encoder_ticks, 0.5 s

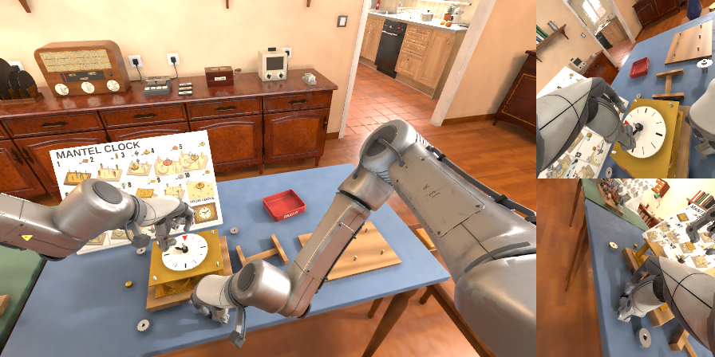R joints 80 38 -123 122 -6 -47 106, 458 20 3, 6 7 -100, 64 76 9, 2, tips 18 39 122, 19 65 123, 7 49 68, -11 46 60. L joints 106 51 -134 116 -2 -18 117, 592 60 146, 6 -6 -100, -69 72 -9, 15, tips 16 -29 122, 18 -72 123, 7 -47 80, -11 -43 71. Torso joints 725. Base. Camera 139 -24 637, 76 -23 -61, -28 -96 0
2954,2475,648,3439,1985,1517,3249,2,18,39,122,19,65,123,7,49,68,-11,46,60,3259,2626,527,3367,2029,1839,3378,15,16,-29,122,18,-72,123,7,-47,80,-11,-43,71,725,0,0,2048

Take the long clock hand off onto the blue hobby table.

2954,2475,649,3439,1988,1514,3250,4,18,37,122,18,67,123,7,48,68,-11,46,60,3174,2609,556,3323,1974,1839,3370,15,16,-29,122,17,-73,124,7,-47,80,-11,-44,71,724,0,0,2048
